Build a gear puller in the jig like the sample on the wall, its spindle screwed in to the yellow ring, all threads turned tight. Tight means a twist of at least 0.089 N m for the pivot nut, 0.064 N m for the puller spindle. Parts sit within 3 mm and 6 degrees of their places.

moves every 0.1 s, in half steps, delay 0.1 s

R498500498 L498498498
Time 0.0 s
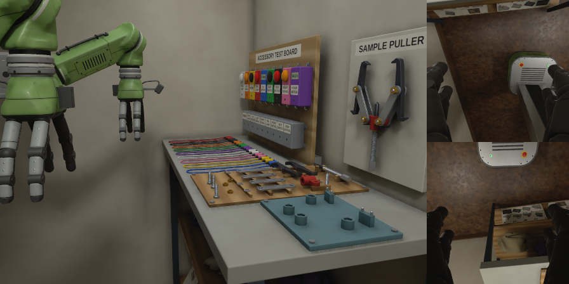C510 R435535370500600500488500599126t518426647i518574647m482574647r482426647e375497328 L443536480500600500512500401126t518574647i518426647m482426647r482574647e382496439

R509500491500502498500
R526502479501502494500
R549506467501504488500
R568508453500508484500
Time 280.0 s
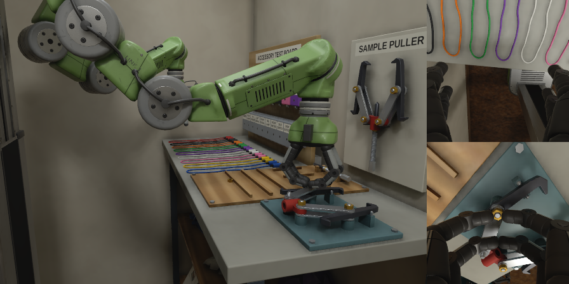C510 R550555411497600494587500451008t518488630i518512631m482507628r482493629e477510402 L467536551500600500530500405126t518574647i518426647m482426647r482574647e414497499

R500500498498488500500t500501500i500499500m500499500r500501500
R506500497498450500500t500499500i500501500m500501500r500499500
R512502497500410500500t500498500i500502500m500502500r500498500
R514500497500388500500t500497500i500503500m500503500r500497500
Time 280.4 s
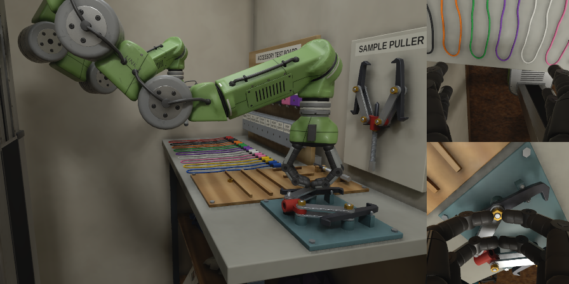C510 R551555411499600493598500481010t518487630i518513631m482508629r482492629e477509402 L467536551500600500530500405126t518574647i518426647m482426647r482574647e414497499

R514498499500384500500t500497500i500503500m500503500r500497500
R514498503500384500500
R513498507500386500500i500501500m500504501r500496501
R511498509500386500500m500504501r500496501
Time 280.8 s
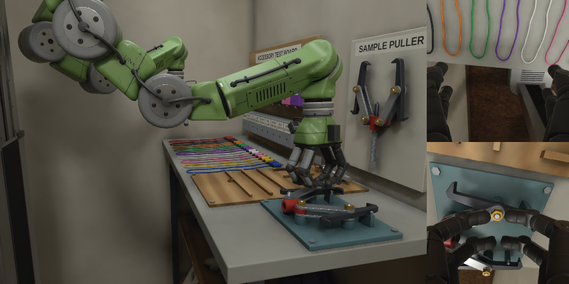C510 R555555411504600494581500559015t518484630i518516631m482512629r482489629e477509402 L467536551500600500530500405126t518574647i518426647m482426647r482574647e414497499

R509498513500386500500m500503501r500496501
R505498514500386500500m500502501
R504498516502386500500i500499500r500498501
R499498514502386500500r500499501
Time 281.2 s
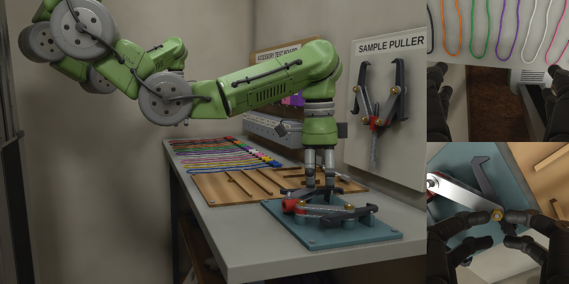C510 R556555414506600499513500599015t518484630i518516631m482515630r482485630e477508402 L467536551500600500530500405126t518574647i518426647m482426647r482574647e414497499

R495498515500386500500
R491498515500386498500
R489498515500386500500
R487500511500386500500
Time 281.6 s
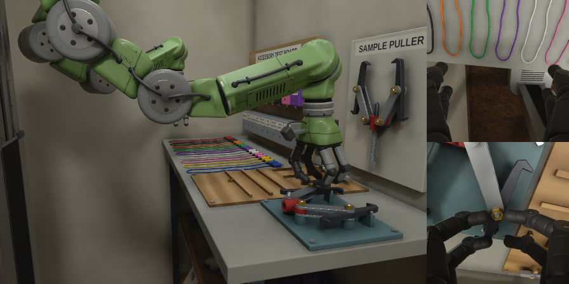C510 R555555418505600504437500578015t518484630i518515631m482515630r482485631e477507402 L467536551500600500530500405126t518574647i518426647m482426647r482574647e414497499

R487498509502394500500
R490498505502430500500
R494498501500472500500
hold
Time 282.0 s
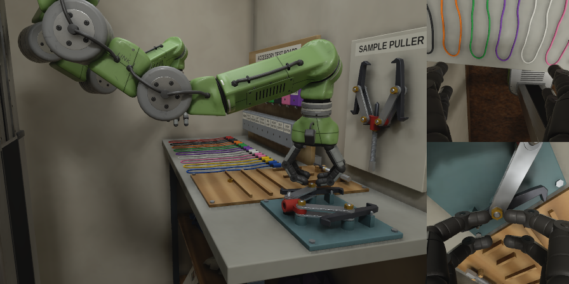C510 R554555419502600507407500537015t518484630i518515631m482515630r482485631e477505402 L467536551500600500530500405126t518574647i518426647m482426647r482574647e414497499

R498498498500500500500
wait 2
Rt500503500i500497500m500498500r500503500
Rt500505500i500495500m500495500r500505500
Rt500505500i500495500r500505500
Rt500504500i500494499m500495500r500505500
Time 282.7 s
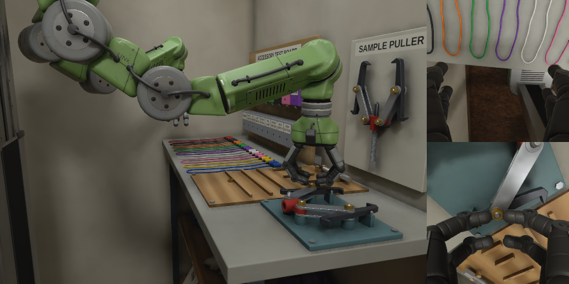C510 R554555419502600507407499537008t518488630i518512631m482512630r482488631e477505402 L467536551500600500530500405126t518574647i518426647m482426647r482574647e414497499

R498500500t500498500i500499499m500495500r500505500
Rm500495500r500505500
Rt500500499i500498499m500498500r500502500
Rt500505498i500493497m500496497r500504497
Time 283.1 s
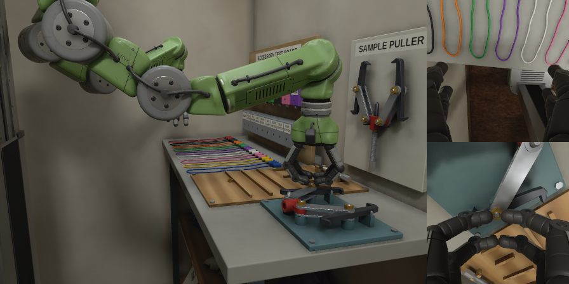C510 R553555419502600506407499537009t518486631i518511631m482507631r482493631e477505402 L467536551500600500530500405126t518574647i518426647m482426647r482574647e414497499

hold
R500500498500504500500r500504497
R500500498500510500500
R502500498500524500500
R504500496500540498500
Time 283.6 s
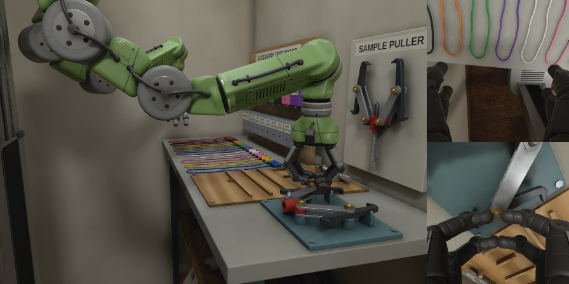C510 R554555419502600506409499541007t518488630i518511631m482506629r482494630e477505402 L467536551500600500530500405126t518574647i518426647m482426647r482574647e414497499

R505500493500564498500t500504498i500492496m500496498r500505498
R507500491500582500500t500505498i500491495m500495497r500505497
R507500489500582500500i500490495m500494497r500506497
R505500489500576500500t500506497i500489494m500493496r500507496
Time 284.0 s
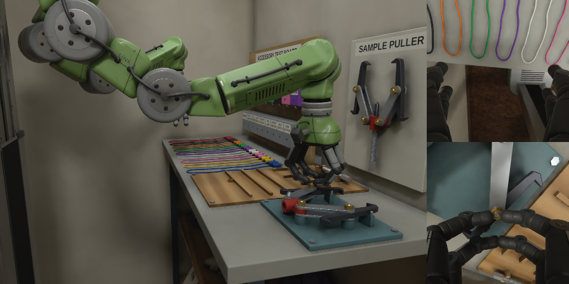C510 R555555418505600504438500578007t518488631i518511631m482506629r482494630e477507402 L467536551500600500530500405126t518574647i518426647m482426647r482574647e414497499

R503500490500572500500
R501500490500566500500t500507496i500487493m500492495r500508495
R499500492500542500500
Rt501508495i500486491m500491494r500510494
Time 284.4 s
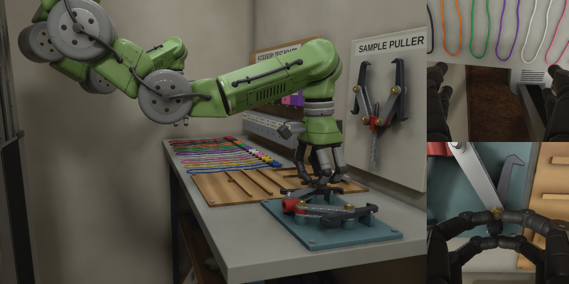C510 R556555416507600501481500598007t518488631i518511631m482506629r482494629e477507402 L467536551500600500530500405126t518574647i518426647m482426647r482574647e414497499

hold
Rt500509494i500484490m500489493r500511493
R498500498502502500500
R498500498502512500500t500510494i500482489m500488493r500512492
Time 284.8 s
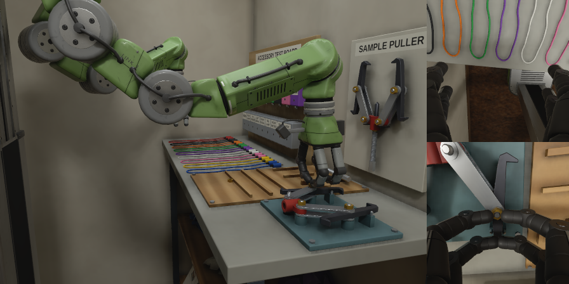C510 R556555416506600501484500599007t518488631i518511631m482506629r482495629e478507402 L467536551500600500530500405126t518574647i518426647m482426647r482574647e414497499

R500500496500522498500
R500500496500526498500t500512493i500481488m500487492r500514491
R498500496500526500500i500480487m500486491r500514490
R498500496500518500500
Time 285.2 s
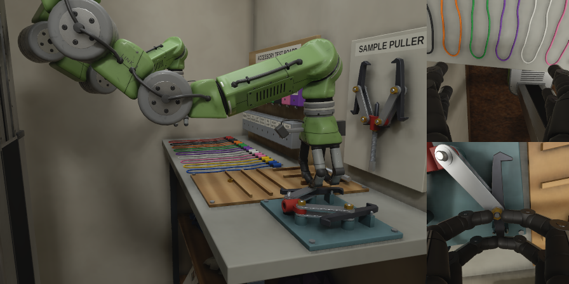C510 R556555415507600500498500600007t518488631i518512631m482505629r482495629e477507402 L467536551500600500530500405126t518574647i518426647m482426647r482574647e414497499

Rt500513492i500479485m500485490r500516489
hold
Rt501514491i500477484m500483489r500517488
R498502498500502500500
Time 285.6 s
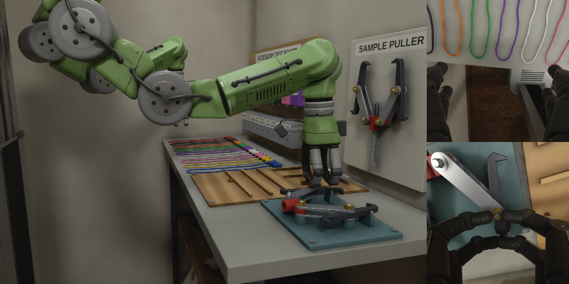C510 R556555415507600500504500600008t518488631i518512631m482505629r482495629e477507402 L467536551500600500530500405126t518574647i518426647m482426647r482574647e414497499

R498502496500514500500t500515490i500476482m500482487r500518486
R497500494500528500500
R497500494500534500500t500516489i500475481m500481486r500519485
R497502494500534500500
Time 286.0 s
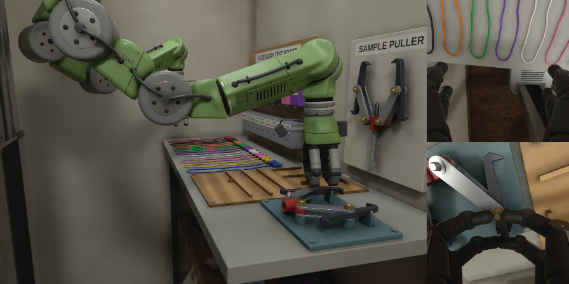C510 R556555414506600499516500599008t518488631i518512631m482505629r482495629e478508402 L467536551500600500530500405126t518574647i518426647m482426647r482574647e414497499

R498502496500522498500t500517488i500474479m500480484r500521484
hold
R498500498500502500500i500472478m500479483r500522482
Rt501518487
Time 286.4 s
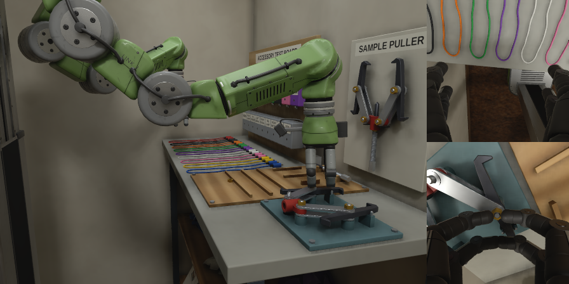C510 R556555414507600498528500596007t518488631i518512631m482505629r482495629e477508402 L467536551500600500530500405126t518574647i518426647m482426647r482574647e414497499

Ri500471477m500478482r500523482
R498500498500502500500t501519486i500471476m500477481r500523481
R496500498500512500500t499519486m500476481r500524480
R496500496500522498500
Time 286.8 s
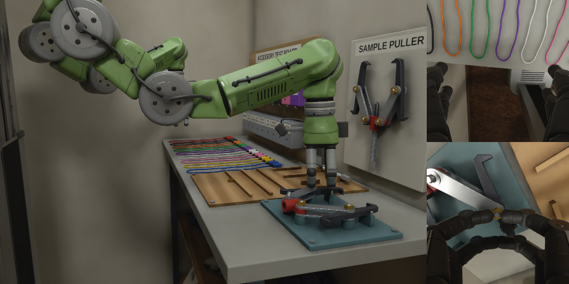C510 R556555413506600498529500596007t520488631i518511631m482505629r482495629e478508402 L467536551500600500530500405126t518574647i518426647m482426647r482574647e414497499

R496500496500528498500
R495502494500528500500
R495502494500528500500
R497502494500528500500t502520486i500470475
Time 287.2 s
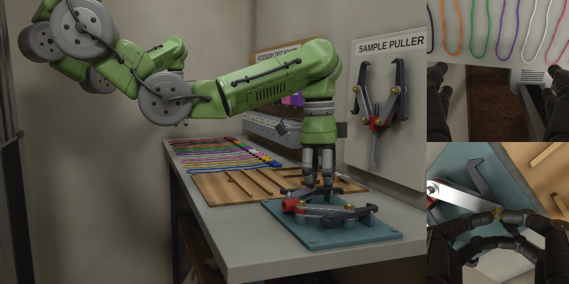C510 R556555413506600497546500589008t517488631i518512631m482505629r482495629e478508402 L467536551500600500530500405126t518574647i518426647m482426647r482574647e414497499

R498502496500518500500
hold
hold
hold
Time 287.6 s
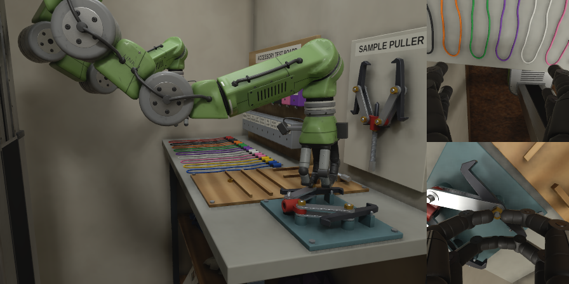C510 R556555412505600496555500584007t519488631i518511631m482505629r482495629e478508402 L467536551500600500530500405126t518574647i518426647m482426647r482574647e414497499

R496500500t499515490i500476482m500481486r500519486
Rt500505497i500491495m500493496r500507496
Rt500499500i500500501m500500501r500500501
Rt500498500i500501500m500501500r500499500
